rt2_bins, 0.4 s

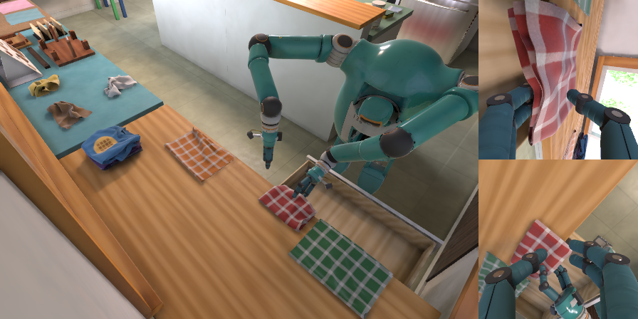R 480 -234 922, 15 14 -98, -80 -56 -20, 30, tips 0 -24 146, 12 23 147, -12 23 147. L 465 -92 798, 88 -15 -45, 44 -7 89, 25, tips 0 20 144, 12 -21 146, -12 -21 146. Base. Camera 1119 162 1761, -51 -43 -74, -65 76 0

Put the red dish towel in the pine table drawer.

0 128 128 128 128 128 128 195 128 128 128 128 128 128 128 128 128 127 129 125 128 128 128 227 128 128 131 128 129 130 128 129 130 128 128 128
